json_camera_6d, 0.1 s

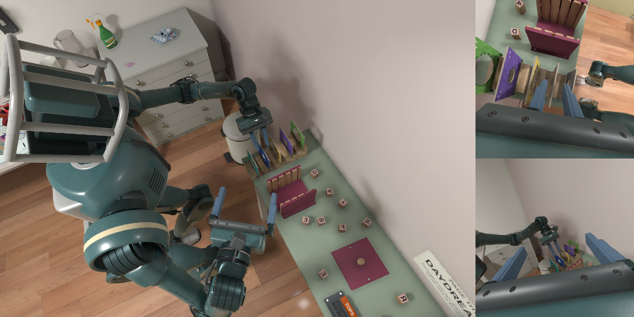R 23 86 671, 21 -82 53, 97 9 -24, 110. L 84 -49 1017, 31 80 52, -90 42 -10, 28. Base. Camera 988, -13 -50 -85
{"right": {"position": [0.023, 0.086, 0.671], "rotation": [-0.148, -0.565, -0.811, 0.966, 0.093, -0.242], "gripper": 0.110}, "left": {"position": [0.084, -0.049, 1.017], "rotation": [0.296, 0.439, -0.848, -0.904, 0.416, -0.100], "gripper": 0.028}, "base": [0.000, 0.000, 0.000]}

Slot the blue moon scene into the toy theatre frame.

{"right": {"position": [0.023, 0.086, 0.671], "rotation": [-0.148, -0.565, -0.811, 0.966, 0.093, -0.242], "gripper": 0.110}, "left": {"position": [0.086, -0.039, 1.032], "rotation": [0.294, 0.442, -0.847, -0.908, 0.406, -0.103], "gripper": 0.018}, "base": [0.000, 0.000, 0.000]}
